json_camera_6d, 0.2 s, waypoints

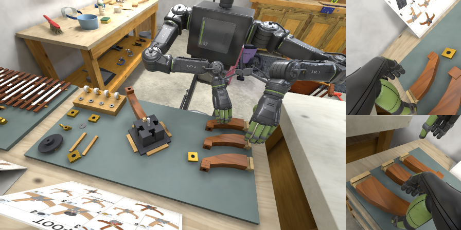R 248 0 784, 15 68 72, 13 71 -69, 60, tips 15 10 124, 21 84 125, 4 84 125, -12 85 122, -28 87 109. L 282 55 589, -6 69 72, 44 -63 64, 70, tips 15 -4 125, 21 -89 126, 4 -89 126, -12 -90 122, -27 -88 109. Base. Camera 1385, 7 -69 -72
{"right": {"position": [0.248, 0.000, 0.784], "rotation": [0.979, -0.200, -0.020, 0.131, 0.709, -0.693], "gripper": 0.060, "thumb": [0.015, 0.010, 0.124], "index": [0.021, 0.084, 0.125], "middle": [0.004, 0.084, 0.125], "ring": [-0.012, 0.085, 0.122], "little": [-0.028, 0.087, 0.109]}, "left": {"position": [0.282, 0.055, 0.589], "rotation": [-0.896, -0.355, 0.266, 0.440, -0.626, 0.644], "gripper": 0.070, "thumb": [0.015, -0.004, 0.125], "index": [0.021, -0.089, 0.126], "middle": [0.004, -0.089, 0.126], "ring": [-0.012, -0.090, 0.122], "little": [-0.027, -0.088, 0.109]}, "base": [0.000, 0.000, 0.000]}

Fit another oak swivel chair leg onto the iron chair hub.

{"right": {"position": [0.247, 0.001, 0.784], "rotation": [0.980, -0.199, -0.022, 0.129, 0.709, -0.694], "gripper": 0.060, "thumb": [0.015, 0.010, 0.124], "index": [0.021, 0.083, 0.125], "middle": [0.004, 0.085, 0.125], "ring": [-0.012, 0.084, 0.122], "little": [-0.028, 0.087, 0.109]}, "left": {"position": [0.282, 0.055, 0.589], "rotation": [-0.896, -0.355, 0.267, 0.440, -0.626, 0.644], "gripper": 0.070, "thumb": [0.015, -0.004, 0.125], "index": [0.021, -0.090, 0.126], "middle": [0.004, -0.089, 0.126], "ring": [-0.012, -0.090, 0.122], "little": [-0.028, -0.092, 0.108]}, "base": [0.000, 0.000, 0.000]}
